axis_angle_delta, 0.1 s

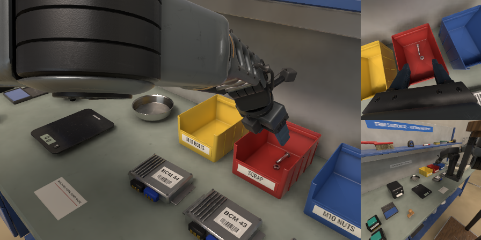R 932 -332 151, 59 -10 -81, -15 -99 1, 57. Camera 363 -560 542, 62 58 -53, 68 -73 0

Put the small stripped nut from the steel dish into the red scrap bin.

position: -3.1 0.5 2.7; rotation: 0.49 0.56 0.66 0.8; gripper: 9.4
